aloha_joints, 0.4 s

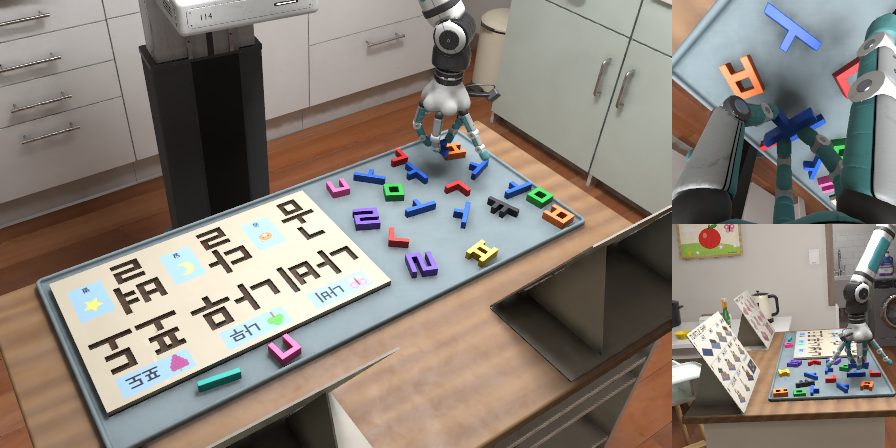R joints -39 51 95 0 34 123, 494 354 879, 0 0 -100, 10 -99 0, 32, tips 0 -24 147, 106 -34 135, 14 19 147, -14 20 147, -104 -34 137. Torso joints 785. Base. Camera 1513 -422 1698, -68 35 -65, 45 90 1
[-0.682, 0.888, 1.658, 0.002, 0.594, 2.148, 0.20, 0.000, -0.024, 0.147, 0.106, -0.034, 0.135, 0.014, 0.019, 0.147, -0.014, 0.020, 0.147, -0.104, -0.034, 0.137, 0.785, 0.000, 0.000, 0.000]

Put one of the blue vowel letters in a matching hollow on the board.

[-0.679, 0.888, 1.660, 0.006, 0.593, 2.141, 0.11, 0.000, -0.021, 0.145, 0.109, -0.035, 0.133, 0.013, 0.018, 0.145, -0.014, 0.018, 0.146, -0.109, -0.036, 0.132, 0.785, 0.004, -0.009, 0.000]
